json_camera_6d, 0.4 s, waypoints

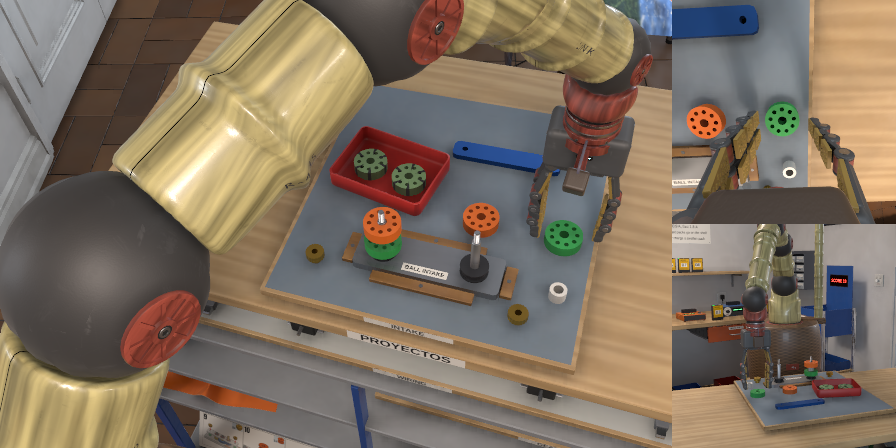R 306 -3 998, 9 62 78, 94 21 -28, 65. Camera 868, -9 -62 -78
{"arm": {"position": [0.306, -0.003, 0.998], "rotation": [0.336, -0.757, 0.561, 0.937, 0.208, -0.280], "gripper": 0.065}}

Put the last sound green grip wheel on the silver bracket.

{"arm": {"position": [0.304, -0.003, 0.999], "rotation": [0.333, -0.757, 0.562, 0.938, 0.205, -0.278], "gripper": 0.065}}
